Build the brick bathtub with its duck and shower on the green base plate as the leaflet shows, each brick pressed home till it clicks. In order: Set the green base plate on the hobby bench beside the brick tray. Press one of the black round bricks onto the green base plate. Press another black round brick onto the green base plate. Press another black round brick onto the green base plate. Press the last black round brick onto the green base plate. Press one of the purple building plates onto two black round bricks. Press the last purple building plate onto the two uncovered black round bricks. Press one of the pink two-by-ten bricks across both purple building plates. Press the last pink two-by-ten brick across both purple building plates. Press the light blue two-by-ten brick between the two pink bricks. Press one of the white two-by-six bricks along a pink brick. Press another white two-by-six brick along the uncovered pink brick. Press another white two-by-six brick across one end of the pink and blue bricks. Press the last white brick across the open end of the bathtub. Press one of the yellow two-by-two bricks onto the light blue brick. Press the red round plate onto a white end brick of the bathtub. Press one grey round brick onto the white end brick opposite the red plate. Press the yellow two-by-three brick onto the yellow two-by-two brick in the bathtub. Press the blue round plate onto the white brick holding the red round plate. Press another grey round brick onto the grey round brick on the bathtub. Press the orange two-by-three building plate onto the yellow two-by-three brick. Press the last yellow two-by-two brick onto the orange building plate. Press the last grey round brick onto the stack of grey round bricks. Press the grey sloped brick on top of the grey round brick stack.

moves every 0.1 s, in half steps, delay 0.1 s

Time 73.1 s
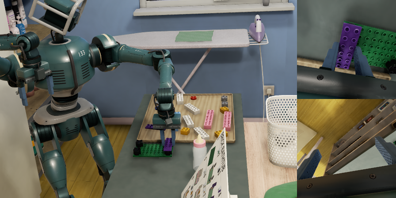C523 R389652630500600500561500579110e320605658 L505722655501600499401501514031e505656730

L500502502
hold
L498502502
hold
L498502498
hold
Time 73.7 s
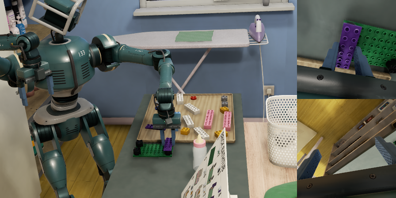C523 R389652630500600500561500579110e320605658 L505722655501600500401501514031e505656731

L500500498
L502500498
hold
L500504500
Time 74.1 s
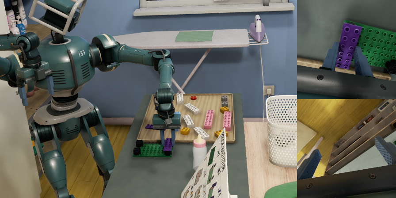C523 R389652630500600500561500579110e320605658 L505722655501600500401501514031e505656730

L501512504
L501522504502500500500e498500498
L501530506e497508494
L501538508506500501500e495514495
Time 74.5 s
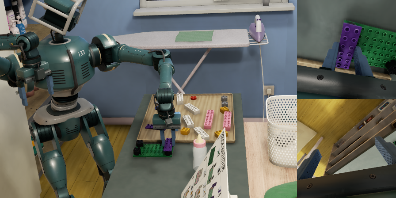C523 R389651630500600500561500579110e320605658 L505723655501600499401501514031e505656730

L503538508
hold
hold
hold
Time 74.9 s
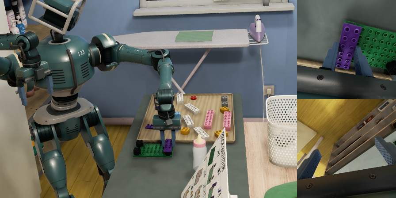C523 R389652630500600500561500579110e320605658 L505723655501600499401501514031e504656730

L501518504504500499500
L500504502502500500500
L500500500
L500500500502500500510
hold
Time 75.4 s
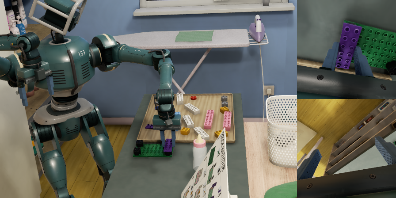C523 R389652630500600500561500579110e320605658 L505723655501600499401501514031e504656730

L500500500
hold
L500496500
L498474502500498500500
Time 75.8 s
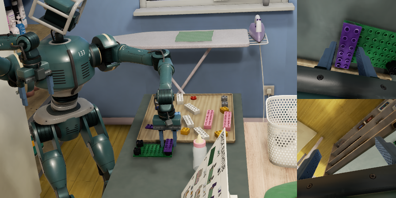C523 R389652630500600500561500579110e320605658 L505723655501600500401501514041e504656730

L497454508498492500500
L494450529500478500500
L488462550500464500509
L483482569500450500500
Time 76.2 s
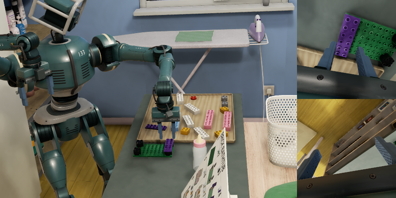C523 R389652630500600500561500579110e320605658 L504715659501600500400501503042e506652733

L480496579500440500500
L479502584502436502500
L479502585502436502500
L479502585500436502500
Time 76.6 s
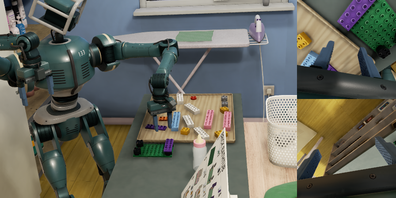C523 R389652630500600500561500579110e320605658 L500713675501600500408501461050e513649748

L479500585500436502500
L479502585502436502500e511492571
L479502584502438500500e507494570
L481502573500444500500
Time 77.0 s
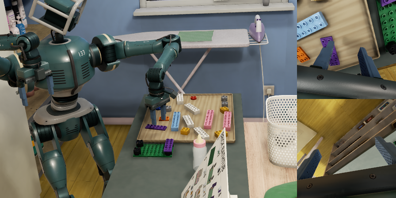C523 R389652630500600500561500579110e320605658 L496714694501600500435500424050e517648764

L484504563500452502500
L490514548502464502500
L492522531502474500500
L496516517
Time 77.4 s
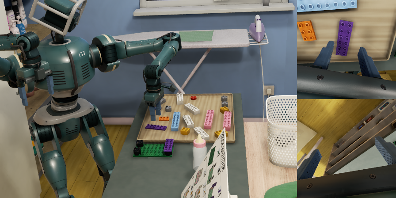C523 R389652630500600500561500579110e320605659 L493715706500600500462500408050e517650776

L499506506500496500500
L500500500
hold
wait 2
L500518500
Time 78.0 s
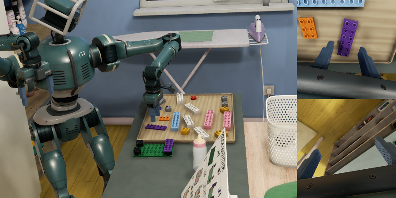C523 R389652630500600500561500579110e320605659 L492717707500600500465500406050e517651778

L500534500
L500542500
L502540500
L500536500
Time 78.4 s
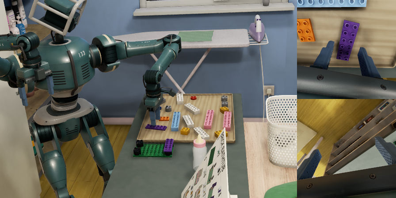C523 R389652630500600500561500579110e320605659 L492722707500600500465500406050e518652777

L500528500
L500516500
L500506500
hold
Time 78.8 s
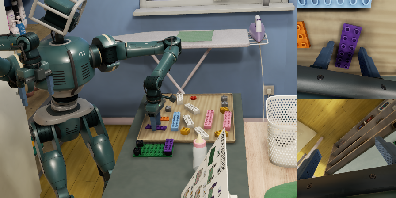C523 R389652630500600500561500579110e320605659 L492728707500600500465500406050e518654776

L500500500500500500469
hold
hold
hold
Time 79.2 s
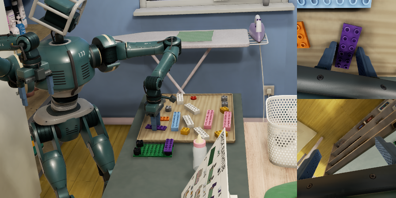C523 R389652630500600500561500579110e320605659 L492728707500600500465500406036e518655776

hold
hold
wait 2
L497484492500506500500
L494468483500514500500
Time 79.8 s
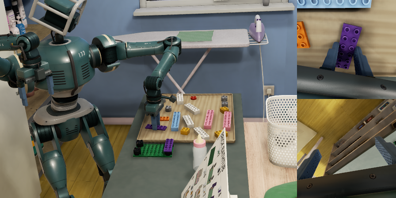C523 R389652630500600500561500579110e320605659 L492728707500600500465500406031e518655776

L488468467500526500500
L482480454500536500500e497484446
L473486437500550500500
L470488427500560500500
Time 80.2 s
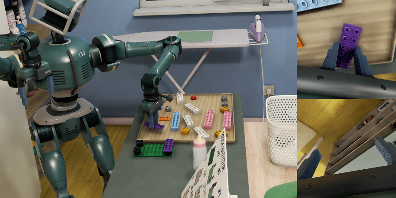C523 R389652630500600500561500579110e320605659 L489723699500600500446500416031e518652769

L470490423500564500500
L469490421500564500500
L469490421500564500500
L469490421500564500500
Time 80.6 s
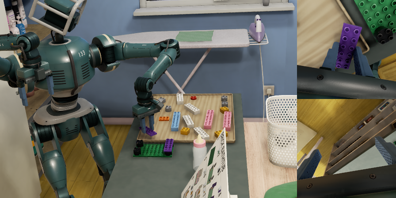C523 R389652630500600500561500579110e320605658 L483720683501600501414501450031e515651752

L469492421498564500500
L470492423498562500500
L473494435500552500500e466492440
L479498448500542500500e472494455
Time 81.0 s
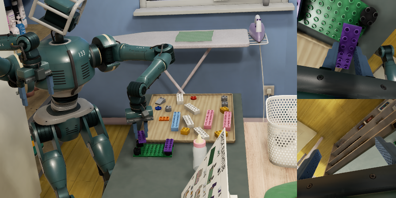C523 R389652630500600500561500579110e320605658 L476719667501600501400501493031e508651736

L487506463498530498500
L491516475498520498500
L494514489500512500500
hold
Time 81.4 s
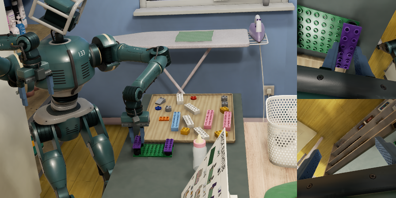C523 R389652630500600500561500579110e320605658 L473720659502600500401502513031e503651728

L500500500
hold
hold
L500502500
L502506502
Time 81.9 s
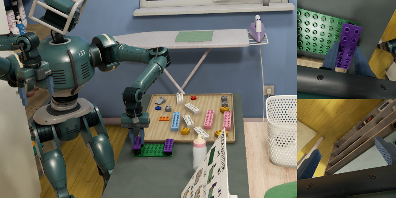C523 R389652630500600500561500579110e320605658 L473721659501600500401501514031e502652727

L502510502
L502512502
L500518502
L500524502502500500500
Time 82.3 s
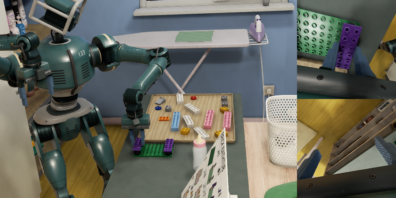C523 R389652630500600500561500579110e320605658 L473723659501600500401501514031e503653728

L503534504
L503542506504500501500
hold
L503538508
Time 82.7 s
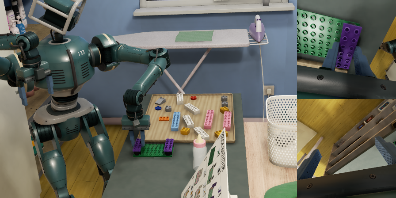C523 R389651631500600500561500579110e320605658 L473723659501600500401501514031e502653727

hold
hold
L501518504502500500500
L500504502
L500500500
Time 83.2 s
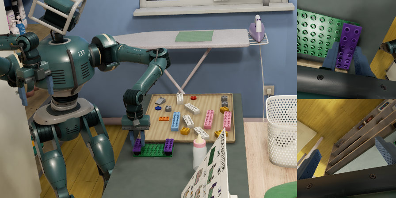C523 R389652630500600500561500579110e320605658 L473723659501600500401501514031e503654728

L500500500500500500510
hold
hold
hold
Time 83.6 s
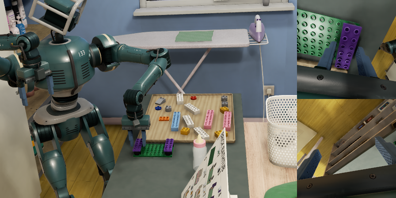C523 R389652630500600500561500579110e320605658 L473723659501600500401501514041e503653728

L500496500
L502476502
L509456507
L531450522500502500500
L554460539500502502509
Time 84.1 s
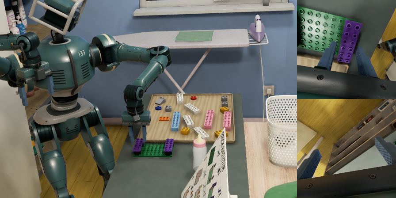C523 R389652630500600500561500579110e320605658 L475717661501600500401501514041e503651729

L578476556
L592492567500502500500
L598500570
L600500569502502500500
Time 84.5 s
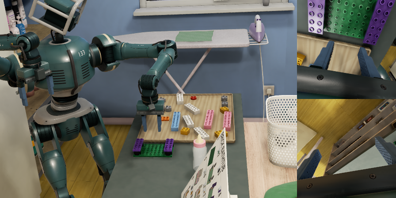C523 R389652630500600500561500579110e320605658 L492713672501600499401501515050e511649743

L598498570502502500500e523500582
L598498570500504500500e517496582
L598500572
L598500572
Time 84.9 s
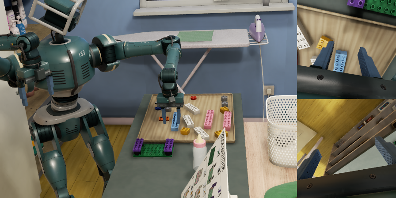C523 R389652630500600500561500579110e320605658 L513713687501600499402501518050e516649761

L598500570500502500500
L598500570
L598500570500502500500
L596500568502502500500e499498536
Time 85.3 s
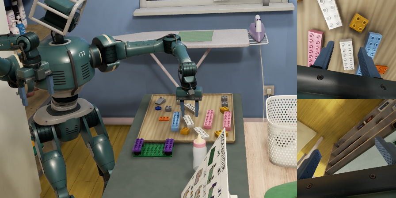C523 R389652630500600500561500579110e320606659 L534713702500600499402500519050e518651775

L587502561502502500500
L573506551500502500500
L551518538
L533524524
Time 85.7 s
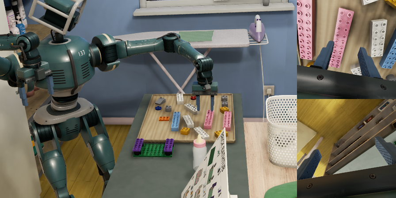C523 R389652630500600500561500579110e320605658 L551714714500600500402500520050e517651781

L518518512
hold
hold
hold
hold
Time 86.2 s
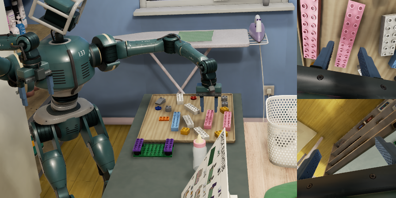C523 R389652630500600500561500579110e320605658 L554717716500600500402500520050e517653782

hold
L498500498
hold
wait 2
L500518498500502500500
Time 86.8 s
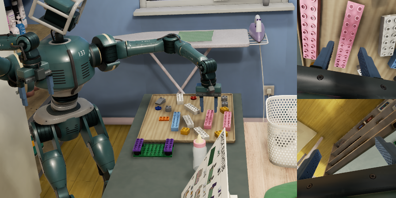C523 R389652630500600500561500579110e320605658 L554717716500600500402500520050e517653782

L500536498500502498500
L500548498
L500546500
L500530500
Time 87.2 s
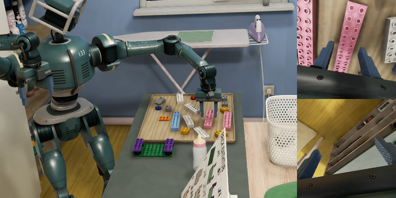C523 R389652630500600500561500579110e320605658 L554724715501600500402501521050e517654781

hold
hold
L500498500500500500469
hold
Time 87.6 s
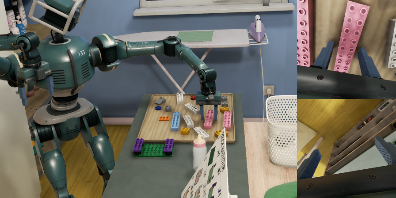C523 R389652630500600500561500579110e320605658 L554727716501600500402501521049e517656781

hold
hold
hold
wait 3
L500480500
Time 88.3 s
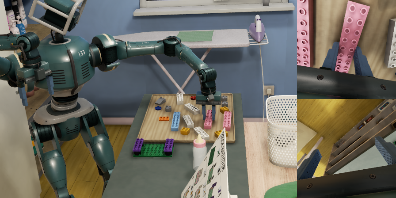C523 R389652630500600500561500579110e320605658 L554726716501600500402501521030e517655781

L496458497500504500500
L480446483500514500500
L459452467500526500500
L435468448502544500500
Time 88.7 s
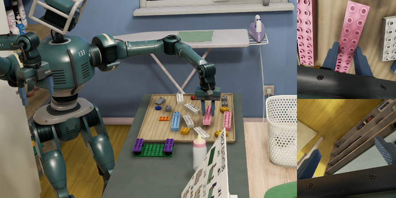C523 R389652630500600500561500579110e320605658 L552719714501600500403501525030e517654781

L416486432502558500500e501486464
L407496424500564502500
L405496424500564502500
L403498424500564502500
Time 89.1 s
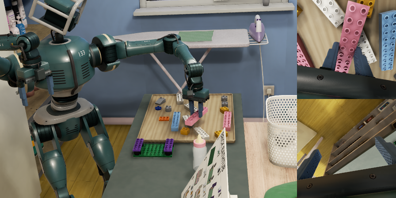C523 R389652630500600500561500579110e320605658 L536715701501600500420501559030e518651775

L405498424500564500500
L405498424498564500500
L405496426498564500500
L405496426500562500500e482494422
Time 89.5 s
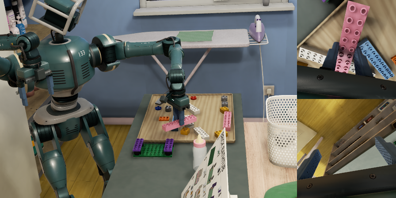C523 R389652630500600500561500579110e320605658 L516714685501600500455500590030e517651761

L410498427500560500500e475490415
L423500436500552502500
L439504452500542500500
L457510465498530500500
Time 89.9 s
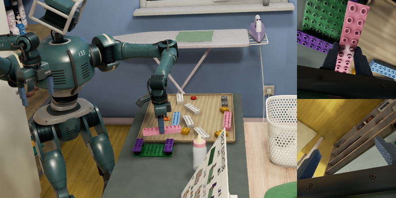C523 R389652630500600500561500579110e320605658 L497714671501600500497500600030e512650744

L471518478498520500500
L486514488500510500500
L495504495
hold
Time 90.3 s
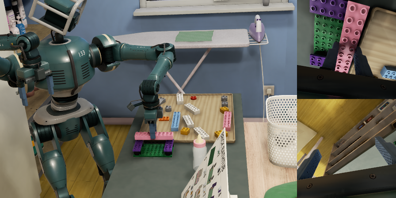C523 R389652630500600500561500579110e320605658 L490717665501600500514500599030e509651738

hold
L502504502
L502508502502500500500
L502510502
